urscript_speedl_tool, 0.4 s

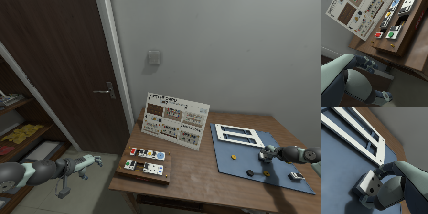R 605 598 333, 0 100 0, 55 0 84, 38, tips 12 14 104, 20 64 105, 5 64 105, -8 35 47. L -314 532 231, 0 100 1, -49 1 -87, 55, tips 12 -6 105, 20 -73 106, 5 -74 106, -9 -34 55. Base. Camera 1413, 0 59 81, 100 0 0

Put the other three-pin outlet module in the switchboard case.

speedl(in_tool([0.030, -0.020, -0.162, 0.00, 0.00, -0.18]), a=5) # right
rq_move(181) # right
set_thumb([0.000, 0.000, 0.000]) # right
set_index([0.000, 0.000, 0.000]) # right
set_middle([0.000, 0.000, 0.000]) # right
set_ring([-0.001, 0.002, -0.003]) # right
speedl(in_tool([0.000, 0.000, 0.000, 0.00, 0.00, 0.00]), a=5) # left
rq_move(81) # left
set_thumb([0.000, 0.000, 0.000]) # left
set_index([0.000, 0.000, 0.000]) # left
set_middle([0.000, 0.000, 0.000]) # left
set_ring([0.000, 0.000, 0.000]) # left
set_base([0.000, 0.000, 0.000])
